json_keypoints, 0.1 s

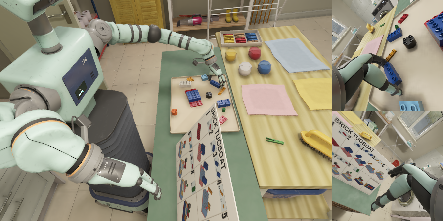R 429 -361 352, -1 0 -100, 100 0 -1, 81, tips 13 -10 103, 18 89 104, 3 90 105. L 581 385 18, 0 0 -100, -81 58 0, 72, tips 12 3 105, 20 -81 105, 5 -81 105. Base. Camera 570 -483 748, -23 64 -74, 97 22 -11
{"right": {"points": [430.1, -361.4, 472.4, 379.1, -361.2, 352.7, 479.7, -361.3, 352.1], "thumb": [12.6, -10.3, 103.3], "index": [17.8, 89.0, 104.3], "middle": [3.4, 89.6, 105.3]}, "left": {"points": [581.5, 385.0, 138.3, 544.0, 411.4, 18.3, 618.5, 358.2, 18.2], "thumb": [12.4, 2.9, 104.9], "index": [20.2, -81.0, 105.3], "middle": [5.5, -81.5, 105.3]}, "base": [0.0, 0.0, 0.000]}

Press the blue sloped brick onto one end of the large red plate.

{"right": {"points": [429.8, -361.4, 472.5, 378.7, -361.2, 352.8, 479.3, -361.2, 352.2]}, "left": {"points": [581.6, 385.1, 138.4, 546.1, 410.1, 18.5, 616.0, 359.8, 18.3], "thumb": [12.4, -0.1, 104.9], "index": [20.2, -76.0, 105.3], "middle": [5.5, -76.5, 105.3]}, "base": [0.1, 0.1, 0.001]}
